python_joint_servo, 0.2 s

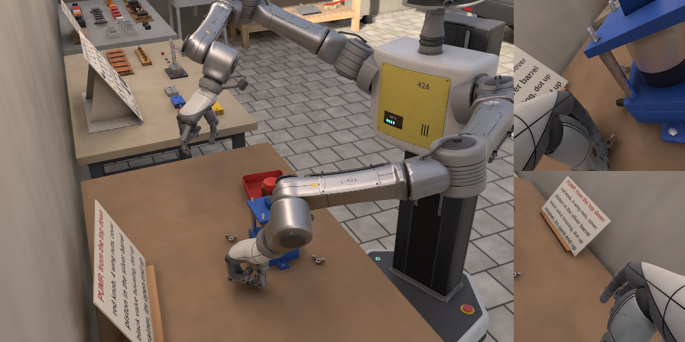R joints 114 78 -110 99 -90 51 -134, 648 -291 171, 0 0 -100, 100 0 0, 41, tips 13 11 130, 16 90 132, 7 47 80, -11 44 71. L joints 87 36 -83 64 117 -49 -35, 787 61 11, 1 0 -100, -33 94 0, 0, tips 18 -44 123, 19 -61 124, 7 -47 80, -11 -43 71. Torso joints 616. Camera 1304 718 785, -55 -66 -51, -75 66 -5
right.servo_j([1.995, 1.368, -1.918, 1.729, -1.579, 0.891, -2.336])
right.gripper.move(0.041)
right.move_thumb(0.013, 0.011, 0.130)
right.move_index(0.016, 0.090, 0.132)
right.move_middle(0.007, 0.047, 0.080)
right.move_ring(-0.011, 0.044, 0.071)
left.servo_j([1.514, 0.629, -1.453, 1.115, 2.045, -0.859, -0.619])
left.gripper.move(0.000)
left.move_thumb(0.018, -0.044, 0.123)
left.move_index(0.019, -0.061, 0.124)
left.move_middle(0.007, -0.047, 0.080)
left.move_ring(-0.011, -0.043, 0.071)
torso.move(0.616)

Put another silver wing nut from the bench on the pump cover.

right.move_thumb(0.013, 0.012, 0.130)
left.servo_j([1.525, 0.635, -1.446, 1.118, 2.046, -0.873, -0.613])
left.move_thumb(0.019, -0.051, 0.120)
left.move_index(0.020, -0.055, 0.120)
left.move_middle(0.006, -0.047, 0.080)
left.move_ring(-0.011, -0.043, 0.070)
